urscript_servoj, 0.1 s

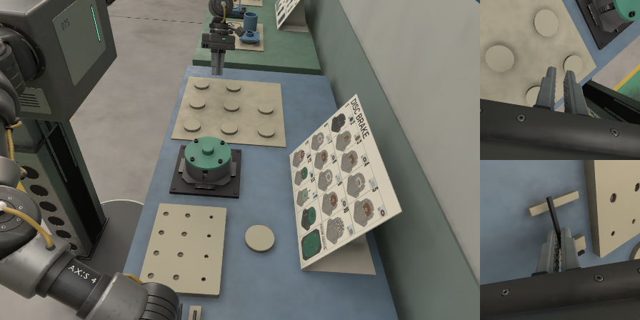R joints 87 63 -120 61 -60 44 90, 468 -546 28, -2 50 -87, -4 87 50, 5. L joints 104 54 -104 123 -59 13 119, 451 227 186, 2 -44 -90, -69 -66 31, 12. Torso joints 785. Base. Camera 583 -790 769, -2 72 -70, 99 9 6
servoj([1.5181, 1.0922, -2.0900, 1.0702, -1.0489, 0.7595, 1.5725]) # right
rq_move(243) # right
servoj([1.8124, 0.9417, -1.8084, 2.1450, -1.0214, 0.2313, 2.0814]) # left
rq_move(227) # left
set_torso([0.785])
set_base([0.000, 0.000, 0.0000])

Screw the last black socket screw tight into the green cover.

servoj([1.6487, 1.1261, -2.0930, 1.1270, -1.1789, 0.7400, 1.5522]) # right
rq_move(255) # right
servoj([1.8123, 0.9424, -1.8086, 2.1449, -1.0213, 0.2314, 2.0803]) # left
set_base([0.000, 0.000, -0.0001])
